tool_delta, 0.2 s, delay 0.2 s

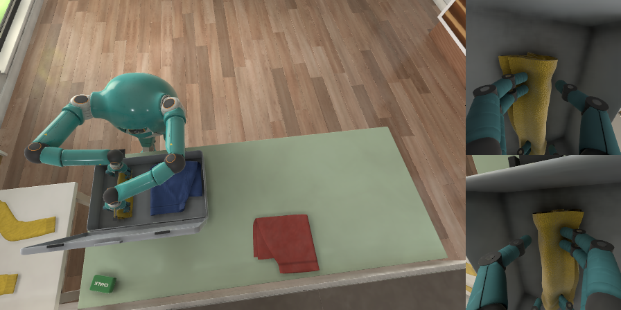R -619 1215 431, -32 95 -5, 94 32 12, 45, tips 0 -28 146, 12 34 147, -12 34 147. L -590 1217 246, -31 95 -5, -94 -32 -13, 43, tips 0 28 146, 12 -33 146, -12 -32 146. Base. Camera 1269, 0 91 42, 100 0 0

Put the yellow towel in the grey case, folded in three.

R500499489494501501498t500498500i500495500m500495500 L500502488507500500499t500502500i500503500m500502500
